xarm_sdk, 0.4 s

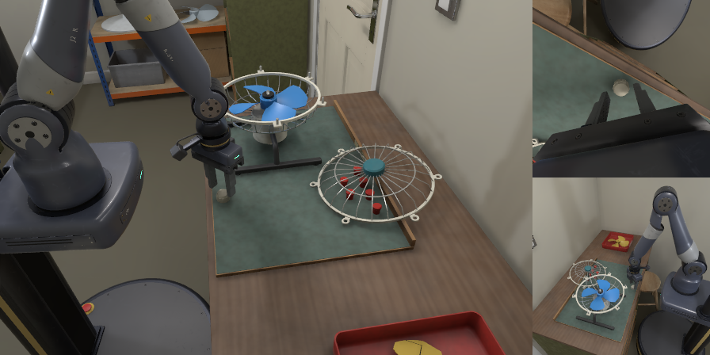R 361 65 869, 0 0 -100, -80 61 0, 45. Base. Camera 474 -633 1465, -1 77 -64, 100 -2 -4
arm.set_servo_cartesian([360.7, 65.1, 868.5, 179.8, 0.1, -127.3])
arm.set_gripper_position(346)
base.move(0.0, 0.0, 0.0)

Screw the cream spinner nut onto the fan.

arm.set_servo_cartesian([361.1, 65.1, 845.6, 179.9, 0.1, -127.3])
